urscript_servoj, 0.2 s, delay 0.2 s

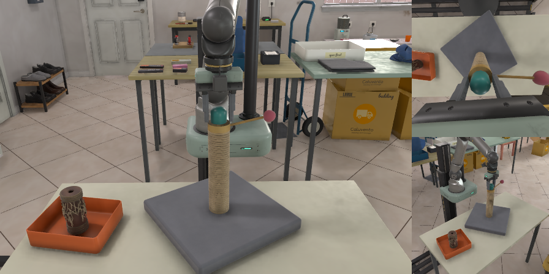R joints -39 12 -45 101 9 70 168, 490 0 318, 0 0 -100, -5 100 0, 51. Torso joints 430. Base. Camera 1335 -32 641, -91 0 -41, 1 100 -2
servoj([-0.6831, 0.2159, -0.7912, 1.7622, 0.1647, 1.2274, 2.9378])
rq_move(137)
set_torso([0.430])
set_base([0.000, 0.000, 0.0000])

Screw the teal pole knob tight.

servoj([-0.5784, 0.1995, -0.6667, 1.7602, 0.1343, 1.2255, 2.1780])
set_base([0.000, 0.000, 0.0001])
